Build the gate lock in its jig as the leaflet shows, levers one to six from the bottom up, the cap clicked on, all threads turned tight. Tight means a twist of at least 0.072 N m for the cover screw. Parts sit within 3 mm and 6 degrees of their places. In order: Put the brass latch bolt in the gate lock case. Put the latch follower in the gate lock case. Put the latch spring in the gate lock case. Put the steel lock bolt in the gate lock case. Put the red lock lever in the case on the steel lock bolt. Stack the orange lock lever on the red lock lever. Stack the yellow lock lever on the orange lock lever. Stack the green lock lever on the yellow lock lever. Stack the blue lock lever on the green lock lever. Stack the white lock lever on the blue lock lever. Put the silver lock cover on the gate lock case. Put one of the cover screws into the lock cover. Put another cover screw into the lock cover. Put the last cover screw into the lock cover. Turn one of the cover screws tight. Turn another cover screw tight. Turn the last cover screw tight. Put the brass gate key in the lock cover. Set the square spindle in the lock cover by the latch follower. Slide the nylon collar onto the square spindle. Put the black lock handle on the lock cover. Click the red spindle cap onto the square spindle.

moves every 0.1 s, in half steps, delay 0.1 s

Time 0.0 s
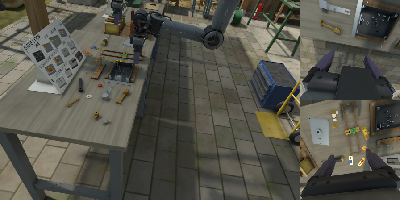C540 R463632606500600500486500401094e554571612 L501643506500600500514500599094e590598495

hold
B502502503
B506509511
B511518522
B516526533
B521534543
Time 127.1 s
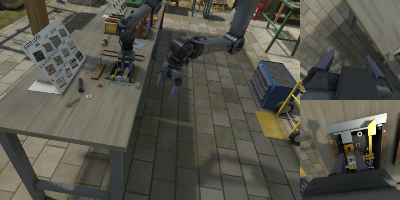C540 R484679533500600499401500514033e519597602 L535648444485598491447500585094e619605498

R506480588502538499500e553518552
R508496600502544499500e553512560
R506502604502546499500e554508565
R509502604500548500500
R507500603500546500500
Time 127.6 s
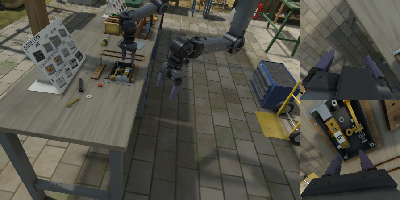C540 R485674556500600499412500548055e533600617 L535648444485598491447500585094e619605498

R507500603502546499500
R508500600502546499500e552496547
R509502601500546500500e554494546
R509502601500546500500e550490544
R506500604502546499500e546486540
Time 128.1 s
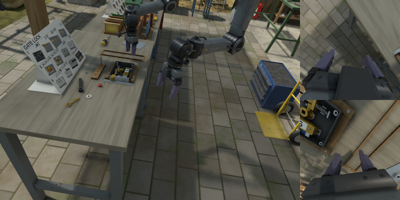C540 R488675584500600499442501581055e547599632 L536648444485598491447500585094e619605498

R506500601502546499500e543484534
R508502600500546500500e542484533
R509502601500546500500e539486530
R507500603500546500500e535486525
R506500601502546499500e530486522
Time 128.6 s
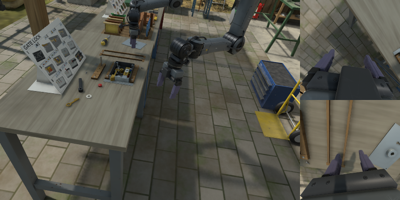C540 R490675613500600499483501599055e559595642 L536648444485598491447500585094e619605498

R509500601502546499500e524488519
R507500603501546502500e523488517
R508502600501544502500e519490515
R507514590502540499500e511490512
R506526574502534499500e502494509
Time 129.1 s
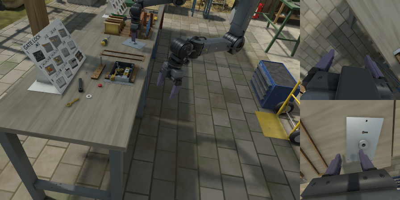C540 R492675641500600499527501596055e566592647 L536648444485598491447500585094e619605498

R503534543500520500500e501498504
R502536517
R500522503
R500506500501500502500
hold
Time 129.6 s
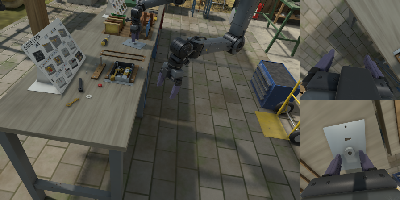C540 R493682652500600499542501591055e565591648 L536648444485598491447500585094e619605498

hold
hold
hold
hold
R497514500
R494526502
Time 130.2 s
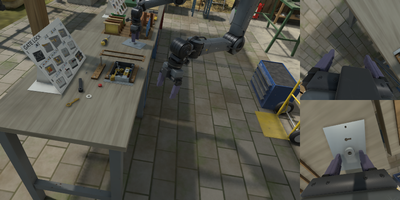C540 R493682652500600500542500591055e566591648 L536648444485598491447500585094e619605498

R496528501
R498526501
R500516500
hold
R500500500
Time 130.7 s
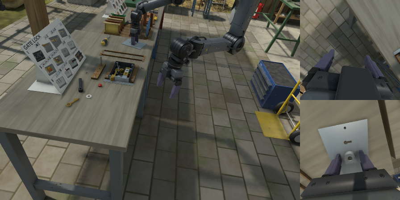C540 R492689652500600500542500591055e564591648 L536648444485598491447500585094e619605498

R502500499500500500460
R502500499500500500460
R500500500500500500460
hold
R500500500500500500460
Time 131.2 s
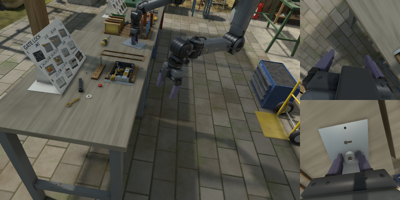C540 R492689652500600500543500591037e564591648 L536648444485598491447500585094e619605498

R500500500500500500468
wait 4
R500482500
R499460498e509500495
R495436494500496500500e509500495
R494420478500490500500e503500497
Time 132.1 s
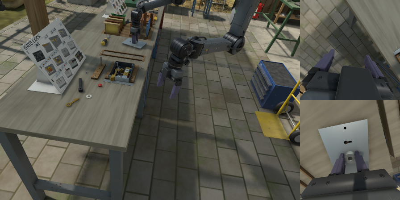C540 R492685651500600500542500591033e565591648 L536648444485598491447500585094e619605498

R489438448500476500500e496504495
R484468418500460500500e484508490
R484488400500452500500e478512487
R484492400500452500500e476512484
R485496401500452500500e471512483
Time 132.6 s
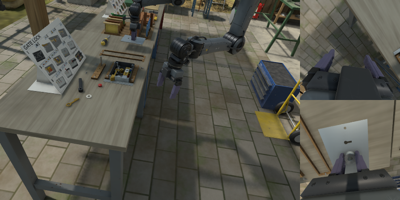C540 R490673635500600500516500599033e563593646 L536648444485598491447500585094e619605498

R484496400498452501500e466512479
R484496400498452501500e460514476
R484496400500452500500e457514472
R484496400500452500500e453514467
R484496400497454500500e451512463
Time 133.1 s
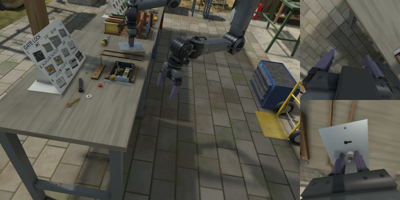C540 R486673607500600501470499595033e553596639 L536648444485598491447500585094e619605498

R484496400497454500500e450512458
R484496400500452500500e448510455
R484496400500452500500e447508451
R484494400498452501500e448504447
R484494400498454501500e450502446
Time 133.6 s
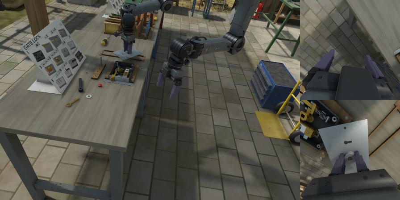C540 R482674579500600501430500572033e538599628 L536648444485598491447500585094e619605498

R485496398499454498500e447498443
R485496398499452498500e446494438
R484496403498452501500e449492439
R485500410498456501500e453488443
R488506420500464500500e460484448
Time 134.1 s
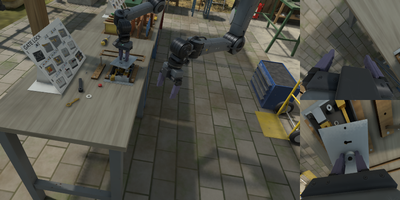C540 R478674551500600500405500532033e523598612 L536648444485598491447500585094e619605498

R491516447500476500500e471488467
R496522477e485494489
R500516497499498498500e497498500
hold
hold
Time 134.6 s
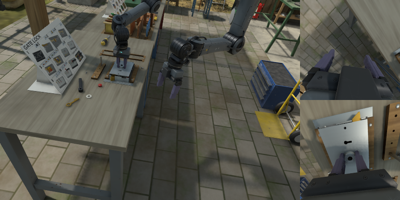C540 R476679539500600500401500513033e517595604 L536648444485598491447500585094e619605498

hold
hold
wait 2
R496496501503500503500
R497496503507500505500
R498498501505500503500
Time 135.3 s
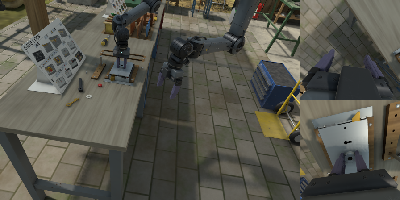C540 R476679540499600501401499514033e517595604 L536648444485598491447500585094e619605498

R502502499
R506502500
R507498499
R507496499
R506496498502498499500
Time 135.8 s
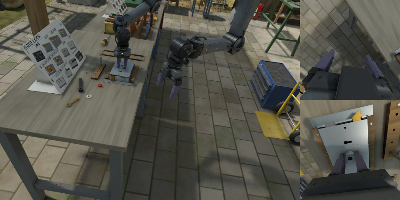C540 R476679540497600503401497514033e517595604 L535648444485598491447500585094e619605498

hold
hold
hold
R503498497
R502498493
R499498490
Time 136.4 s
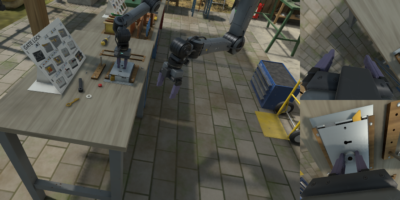C540 R476679540497600504401497513033e517595604 L535648444485598491447500585094e619605498

R501496489
hold
hold
hold
R500498494496500498500
R500500494
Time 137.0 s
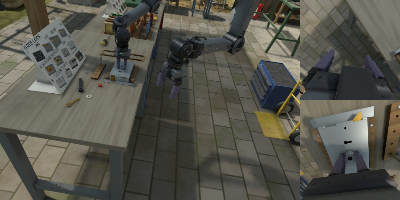C540 R476680539498600505401497513033e516595602 L536648444485598491447500585094e619605498

R500500494497500497500
R502502496497500497500
R502502496496500495500
R502502496
R502500496499500498500
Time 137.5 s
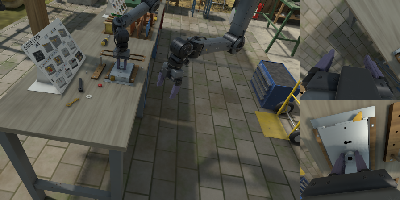C540 R476681539500600501401500513033e516595603 L535648444485598491447500585094e619605498

hold
hold
hold
hold
R502502496499500498510
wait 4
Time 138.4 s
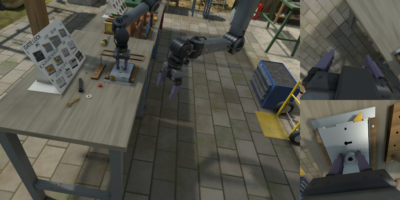C540 R476681538500600501401500513042e516595603 L536648444485598491447500585094e619605498

hold
R501484502
R507464505500506500488
R524452516500522500500e541520504
R546456526500540500500e582536500
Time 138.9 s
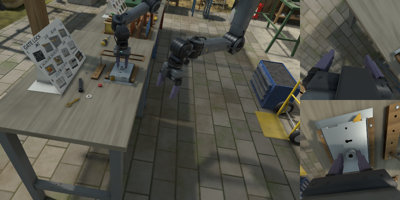C540 R477676539500600500401500517042e517595603 L535648444485598491447500585094e619605498

R563476538500556500500e621542498
R571494547502566499500e641536506
R575502552503568500500e633522524
R573502550503568500500e609508543
R572502549501568502500e590498557
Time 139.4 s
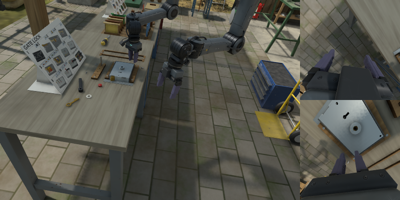C540 R495671550501600500426500567030e548604606 L536648444485598491447500585094e619605498

R571508544501566502500
R556534536500552500500
R537556524500534500500
R516556512500516500500
R505544503
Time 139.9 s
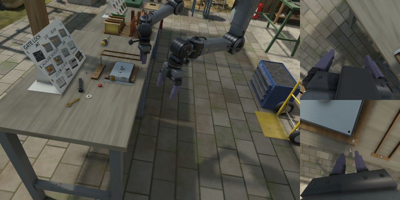C540 R510679560500600501465499594030e559602625 L535648444485598491447500585094e619605498

R500524500498500501500
hold
R501500502500500500500
hold
hold
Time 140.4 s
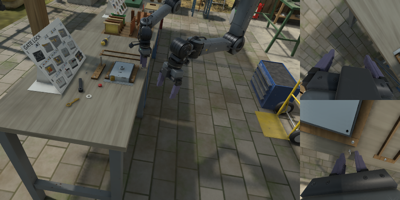C540 R510684560500600500466500594030e554601629 L536648444485598491447500585094e619605498

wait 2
R499510498500496500500
R497522500500490500500
R497528503
R498526501
R500518500
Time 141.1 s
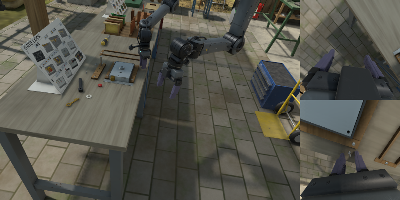C540 R510688560500600500462500592030e550600630 L535648444485598491447500585094e619605498

hold
R500500500
R500500500500500500470
hold
hold
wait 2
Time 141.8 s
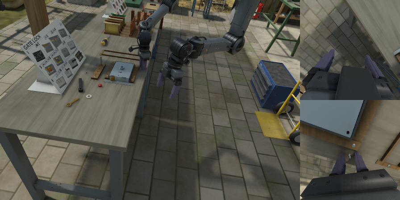C540 R510690560500600500462500592028e549600630 L536648444485598491447500585094e619605498

hold
hold
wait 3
R501492502500508500500
R502488506500520500500
R504492510500536500500
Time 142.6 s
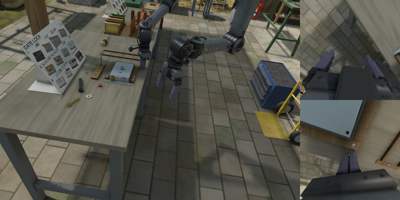C540 R510689560500600500464500593008e549600630 L535648444485598491447500585094e619605498

R502498514500552500500e544502496
R500500516500562500500
R503500516500566500500
R500498518500566500500
R502500520500564500500
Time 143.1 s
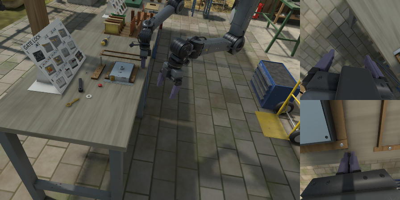C540 R510688564500600500513500599008e561601629 L536648444485598491447500585094e619605498

R503500516501558502500
R502500511501550502500
R499506508500532500500
R501512504500516500500
hold
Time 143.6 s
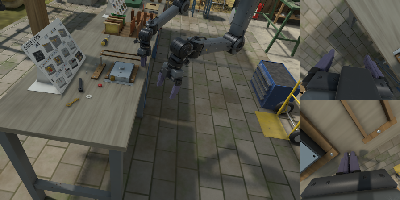C540 R511689568500600500558500581008e569600627 L536648444485598491447500585094e619605498

R498502501500502500510
R497500500500500500508
R500500500
R500500500
hold
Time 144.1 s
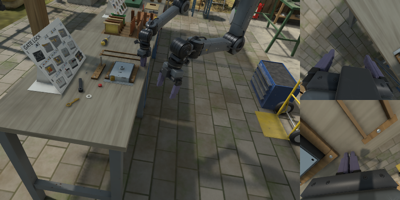C540 R511690568500600500561500579008e568600627 L535648444485598491447500585094e619605498

hold
hold
hold
hold
hold
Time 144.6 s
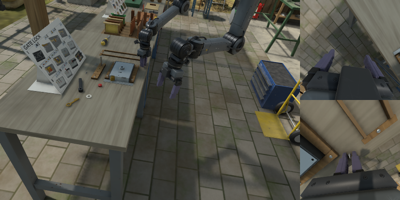C540 R511690568500600500561500579016e568600627 L536648444485598491447500585094e619605498

hold
hold
hold
R500484500
R498466501500500500514
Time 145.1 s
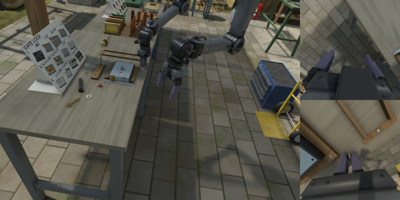C540 R511690568500600500561500579016e568600627 L535648444485598491447500585094e619605498

R488458508
R481464514
R483488514
R489512509
R495514504
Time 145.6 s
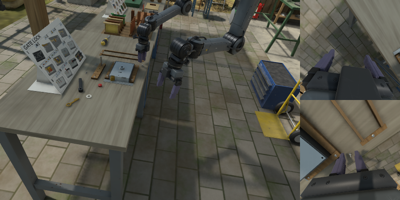C540 R507682571500600500561500579030e572600626 L535648444485598491447500585094e619605498

hold
hold
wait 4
R500514500500502500500e499500496
R500528497500504500500
R500530497
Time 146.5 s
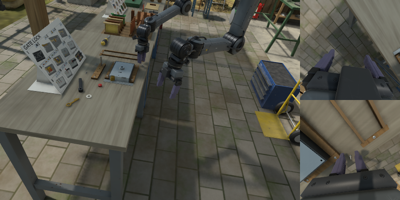C540 R507685571500600500561500579030e571600625 L535648444485598491447500585094e619605498

R497526500
R498516501
R500504500
hold
R500502500500500500470
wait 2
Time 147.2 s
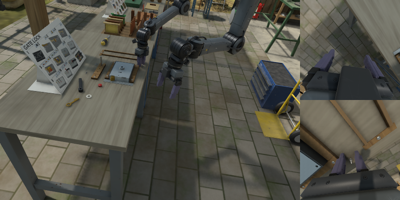C540 R507690571500600500562500578031e569600625 L536648444485598491447500585094e619605498

hold
hold
hold
hold
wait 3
R501484502
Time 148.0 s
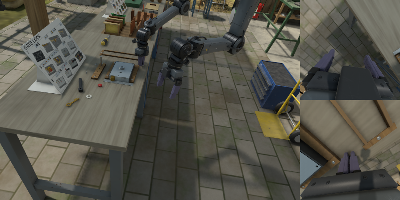C540 R507690571500600500562500578008e569600625 L535648444485598491447500585094e619605498

R501462502
R500436500
R500418497
R499408496495494504500
R496408493494488511500
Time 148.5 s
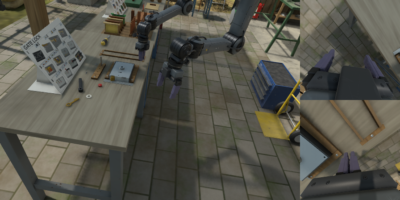C540 R507677571500600500562500578008e575600624 L535648444485598491447500585094e619605498

R490432485487474525500
R483462475481460536500e468470618
R483482475480460538500e430456644
R489492475482462537500e405448631
R489496475485464540500e403448601
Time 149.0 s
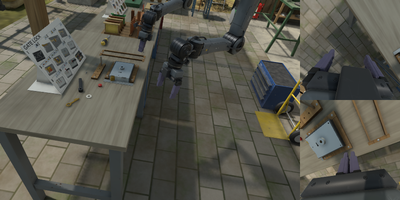C540 R504662566478596485537523590008e572593643 L536648444485598491447500585094e619605498

R487498476487462546500e423460564
R487496476489462552500e455476534
R486494478492462555500e484490512
R485492476495466558500
R486490475497468561500
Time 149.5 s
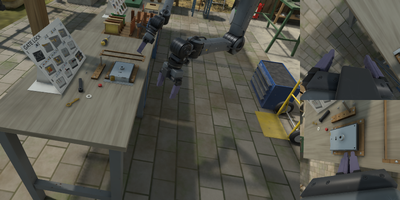C540 R500660559449577461490539591008e556584658 L535648444485598491447500585094e619605498

R488490474500472561500
R488490474502474562500
R489494475503478564500
R490504477504482563500
R493522480503488556500
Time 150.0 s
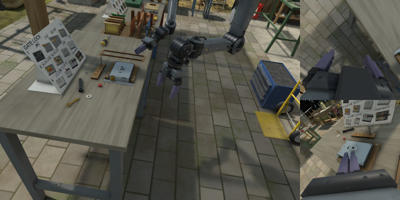C540 R497658552427540445448519583008e558589652 L535648444485598491447500585094e619605498

R495550486503492537500
R498564491502496517500
R499556498
R500538500
R501518502
